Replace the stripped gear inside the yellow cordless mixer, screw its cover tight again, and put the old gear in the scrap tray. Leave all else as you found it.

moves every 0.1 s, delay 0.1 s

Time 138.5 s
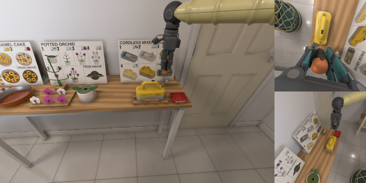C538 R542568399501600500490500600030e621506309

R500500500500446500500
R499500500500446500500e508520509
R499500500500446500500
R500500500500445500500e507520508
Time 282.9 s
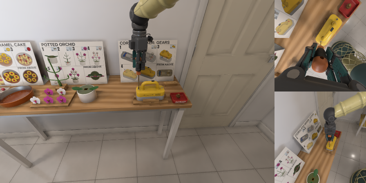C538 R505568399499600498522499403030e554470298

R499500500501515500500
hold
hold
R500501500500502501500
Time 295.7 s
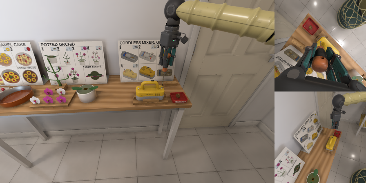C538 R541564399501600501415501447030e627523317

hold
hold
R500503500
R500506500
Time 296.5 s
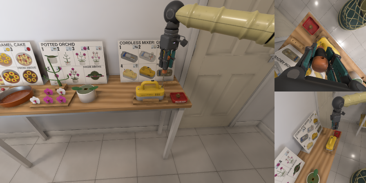C537 R541568399501600501406501466030e628524317

R499503499500550501500
R498503499500552501500e496486494
R498503499500553501500
R497503499500554501500e495485494
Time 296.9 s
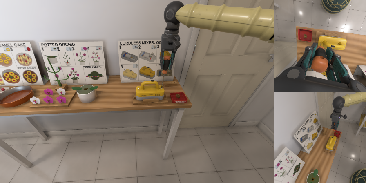C537 R541568399501600501405501532030e626517314

R497503499500555501500
R496503500500554502500e494484494
R496503500500554502500e494485494
R497503501500555502500e492484494
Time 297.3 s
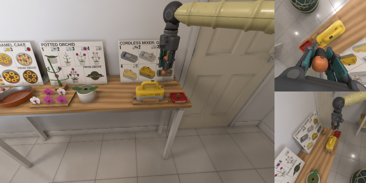C537 R540568398502600501458500591030e623510312

R497503501500555502500
R498503501500555502500e490482492
R498503501500555501500
R498503501500555501500e488481492
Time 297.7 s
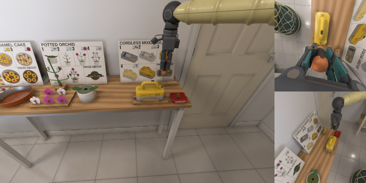C537 R540568399501600501537499593030e618501308

R498503501500555501500
R498503501500556501500e485480492
R499503501500557501500
R499503501499557501500e481479491
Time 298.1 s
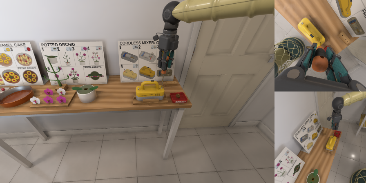C537 R540568399501600501593498536030e611492304

R499504500499557501500
R498504500499558501500e477478490
R498504500499558501500e475479490
R498504500499557502500e473480490
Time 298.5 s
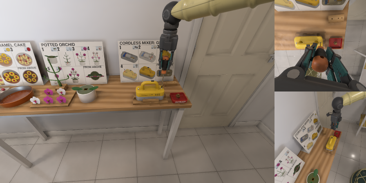C537 R540568400502600501588499453030e601482300

R499504500500558502500e471480489
R498504500500558502500e469480490
R498502501500552502500e469482491
R499495501500532501500
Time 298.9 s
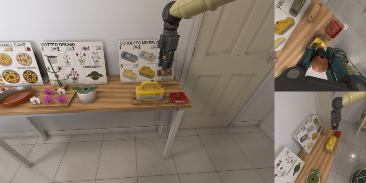C537 R541568400502600501526500403030e588474296

R499488501500506501500
R499489501500475501500e519508503
R500496500500451500500e532518510
R500501501500441499500e535523513
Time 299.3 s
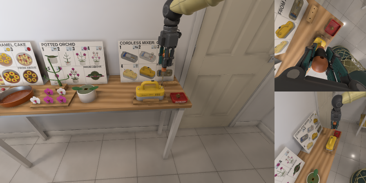C537 R540564400501600501552501415030e593476296

R499500500500441499500
R498499499500442499500e529523513
R498499498500443499500
R499500499500443499500e524524512
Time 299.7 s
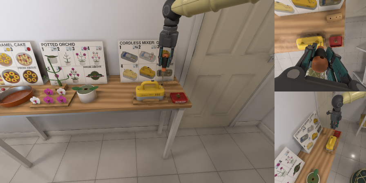C537 R540565400501600501599499485030e605486301

R499500499500443500500
R499500499500443500500e521524512
R500500498500443499500
R500500498500444499500e516522510
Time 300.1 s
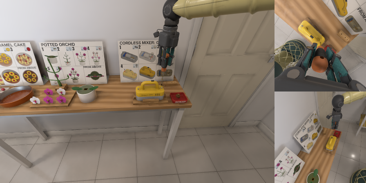C538 R540565399501600501576499565030e614496305

R499500498500445499500
R500500499500446499500e513522510
R500500499500446499500
R501500499500446499500e512521508
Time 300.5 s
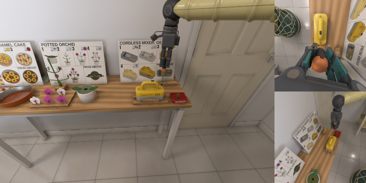C538 R540565399501600501504499600030e620505309

R501500498500445499500
R501500499500445499500e510520508
R502499500500446499500
R502500500500446500500e508518507
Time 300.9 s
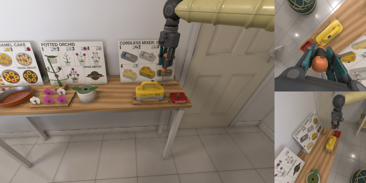C538 R540565398501600501430500572030e624513312

R501500500500446500500
R501500500500448499500e505517507
R501500500500448499500
R501500501500448499500e504517507
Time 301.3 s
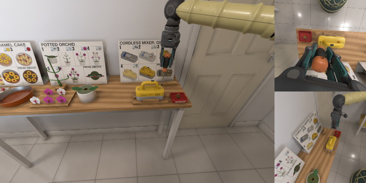C538 R541565398501600501400501500030e627520315

R501500501501458500500
R500500500500478500500
hold
hold
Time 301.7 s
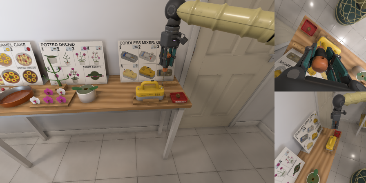C537 R541565399500600501407501462030e628523316

hold
R501503502
R501507504
R500510503
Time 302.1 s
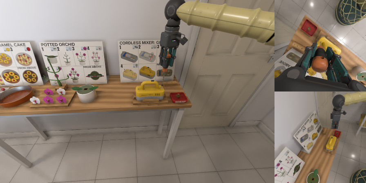C537 R542566399501600501407501462030e628524317

R500510501500503500500
R500505499500521500500e501499499
R499504499501541500500e500492496
R499503499500550500500e498487494
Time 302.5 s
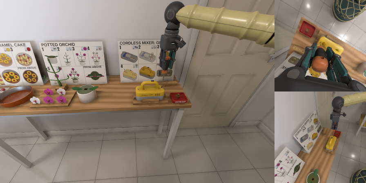C537 R542568399500600500400500492030e628523316

R498503499500552500500
R498503499500552500500e496485493
R497503499500552500500
R497503499501553501500e495485493
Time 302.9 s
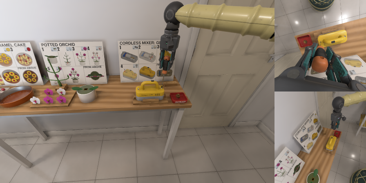C537 R541568399501600500429501571030e625516314

R497503499501554501500
R496503500500555501500e493483493
R496503501500554501500e492484494
R496503502501554501500e492483493
